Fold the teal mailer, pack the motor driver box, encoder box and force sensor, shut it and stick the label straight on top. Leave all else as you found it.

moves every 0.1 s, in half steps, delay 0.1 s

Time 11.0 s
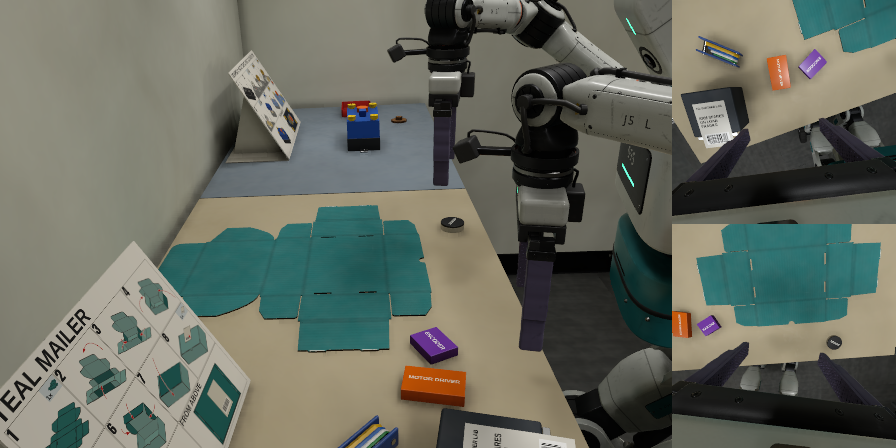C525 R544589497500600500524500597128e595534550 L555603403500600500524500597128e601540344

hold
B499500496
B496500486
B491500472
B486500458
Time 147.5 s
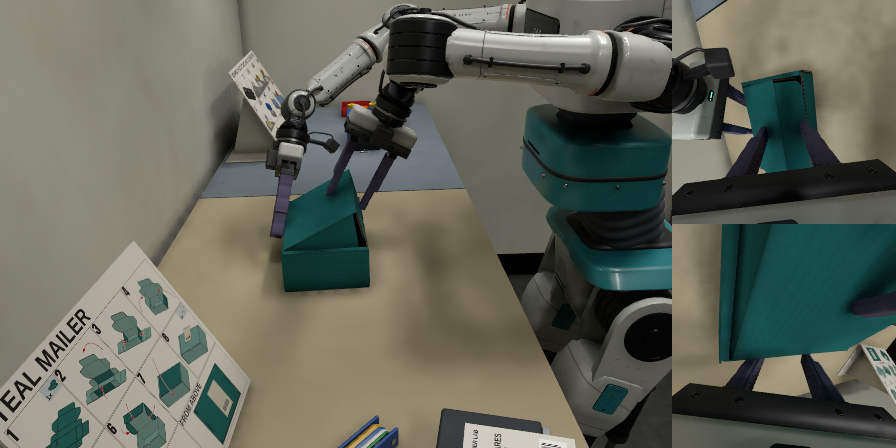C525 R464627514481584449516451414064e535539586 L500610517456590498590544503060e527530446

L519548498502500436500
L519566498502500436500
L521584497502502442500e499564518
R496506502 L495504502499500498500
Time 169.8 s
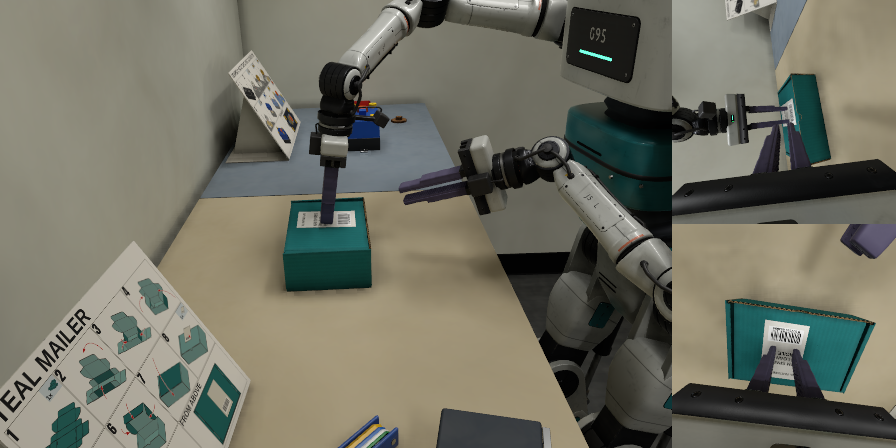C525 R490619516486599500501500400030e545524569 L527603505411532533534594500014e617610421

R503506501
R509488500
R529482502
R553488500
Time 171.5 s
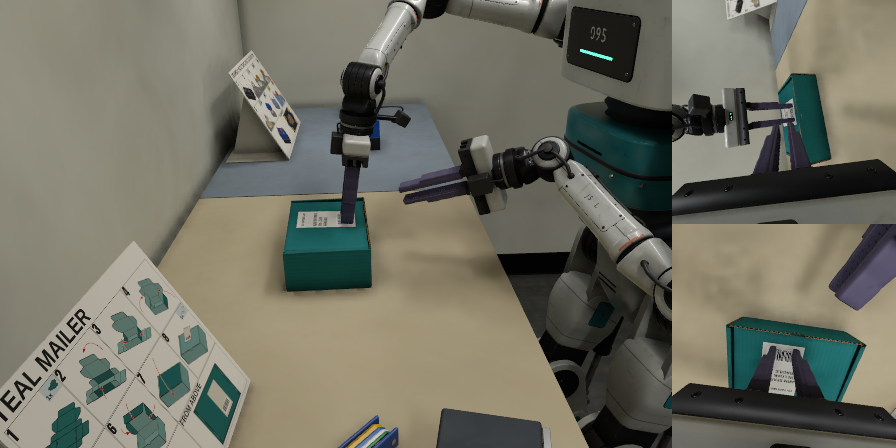C525 R500619516486599500501500400030e546520573 L526603505411532533534594500014e617610421

hold
R501474506499500498540 L499492492500500500540
R503434516499500498540 L499482487500500500540
R507418541498500501540 L500476485500500500540
R514432566500500500540 L502476486500500500540
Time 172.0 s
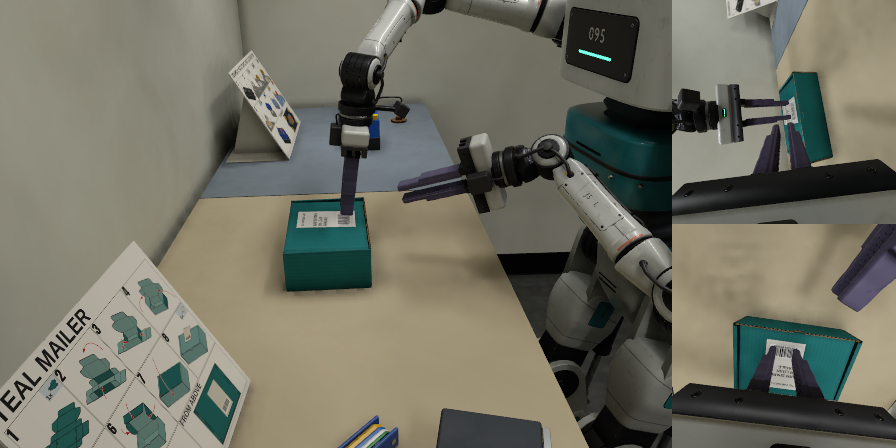C525 R500612517487599500501500400036e548516575 L526601504411532533534594500023e616610420

R516446580500500500540 L500478485500500500540
R517450582500500500530 L501480487500500500540
R515454579 L500486491500500500540
R515462568e536482552 L500496496500500500527
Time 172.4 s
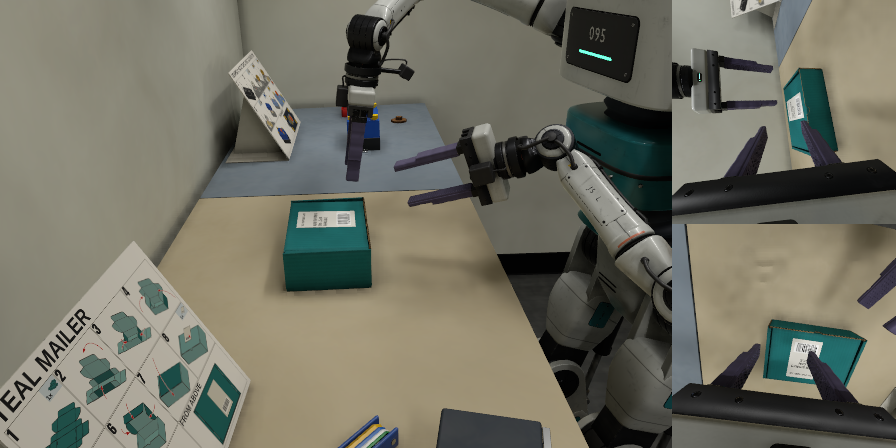C525 R504599533486599499501499400098e556510592 L526596501411532533534594500073e615609418

R508478542
R504490518
hold
hold
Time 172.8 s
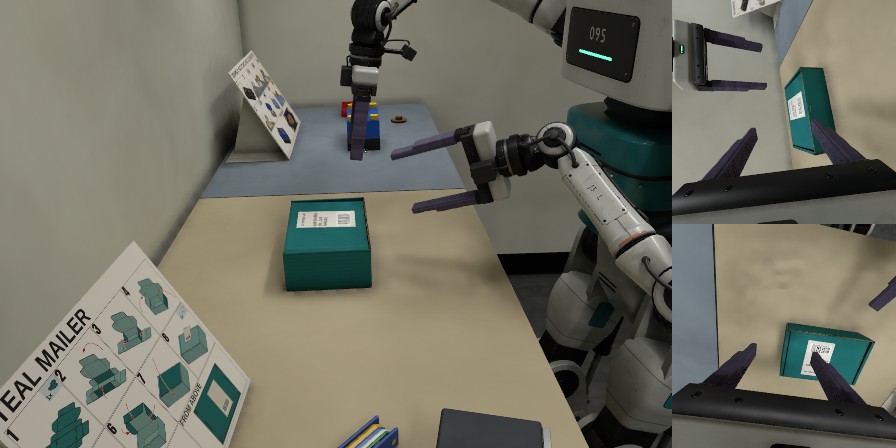C525 R506593543486599499501499400100e561507600 L526595500411532533534594500100e615608417

R500500500 L501500502
hold
hold
hold
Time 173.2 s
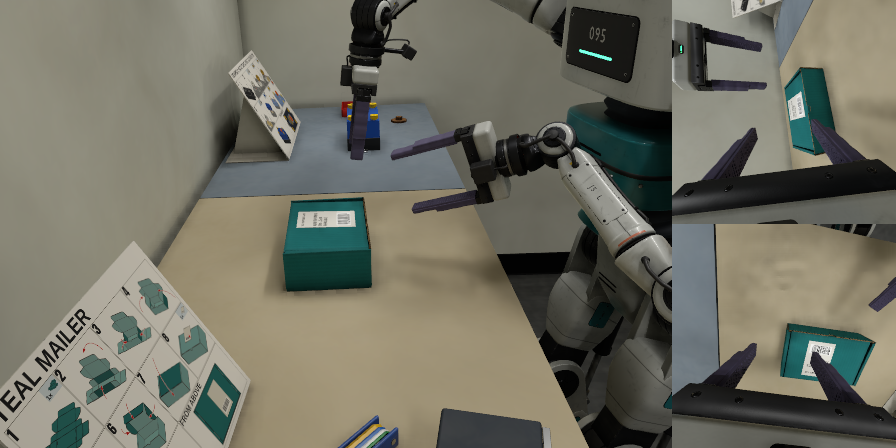C525 R506593543486599499501500400100e561507600 L526595500411532533534594500100e615608418

hold
hold
hold
hold
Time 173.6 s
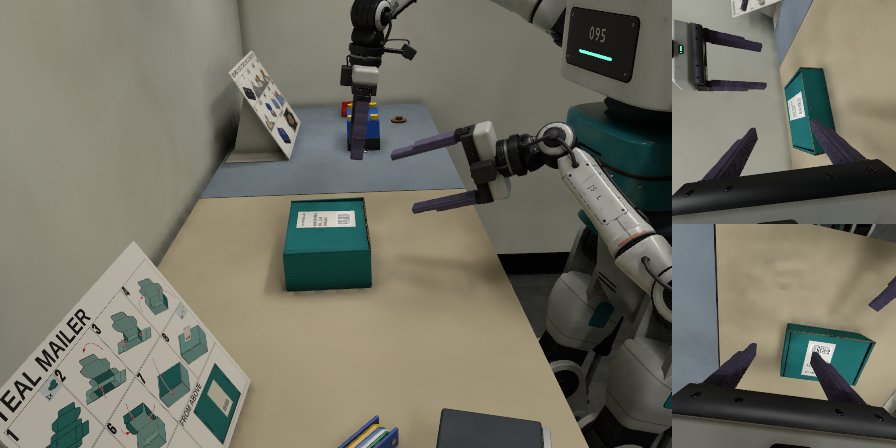C525 R506593543486599499501500400100e561507600 L526595500411532533534594500100e615608418

hold
hold
hold
hold
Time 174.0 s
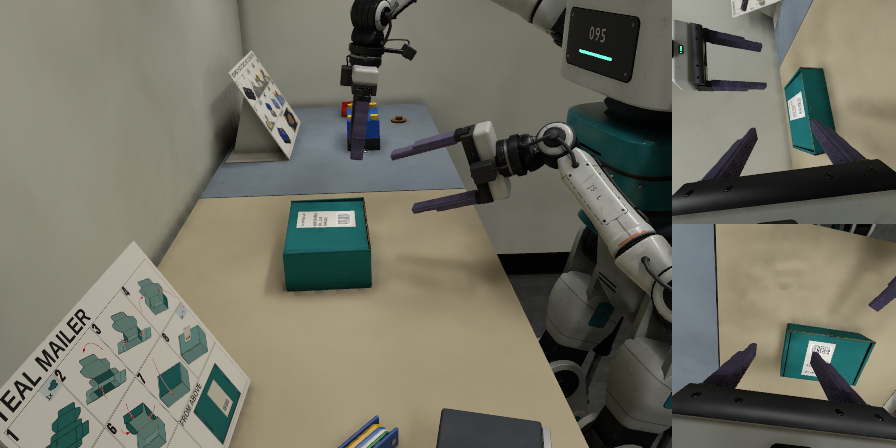C525 R506593543486599499501500400100e561507600 L526595500411532533534594500100e615608418

done
